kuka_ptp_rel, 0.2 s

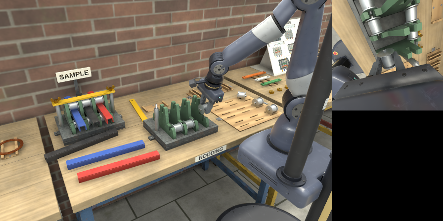R joints -41 15 116 -18 39 145, 348 193 115, 28 -2 -96, 96 0 28, 33. Torso joints 484. Base. Camera -373 806 633, 75 -44 -50, -51 -86 0

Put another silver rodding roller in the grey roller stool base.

PTP_REL {A1 -2.04, A2 2.11, A3 -1.58, A4 -0.95, A5 -0.88, A6 2.50}
GRIP(0.6)
